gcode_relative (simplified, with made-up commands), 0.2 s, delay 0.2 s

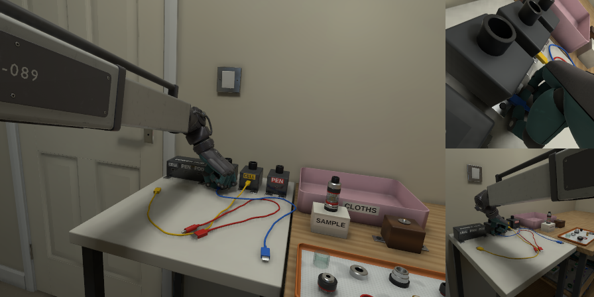R 781 -150 -6, 0 11 -99, -1 -99 -11, 0, tips 18 36 103, 19 59 101, 7 31 73, -8 28 66, -17 31 57. Base. Camera 36 -300 302, 96 18 -22, 20 -98 6

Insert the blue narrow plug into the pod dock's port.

G91 G1 X0.0 Y-0.6 Z4.8 A0.0 B0.0 C0.0 S0.2
M100 (middle) 0.1 0.9 -1.4
M100 (ring) 0.0 0.9 -0.9
